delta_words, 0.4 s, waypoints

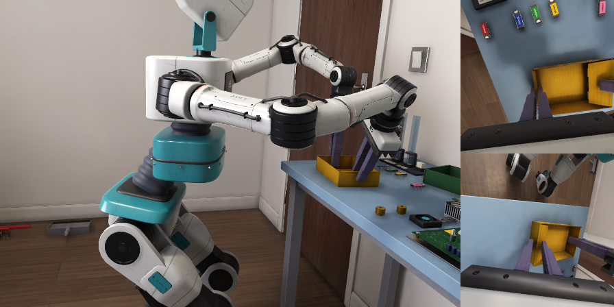R 359 287 1024, -7 87 49, -12 -50 86, 23. L 333 303 1188, 0 100 0, 14 0 -99, 5. Base. Camera 328, 1 24 97, 100 -5 0

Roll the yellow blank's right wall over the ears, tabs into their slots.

R down 14 near 1 tipnear 15 tipright 2 close 7 L down 1 tipaway 0 close 5 B500500500
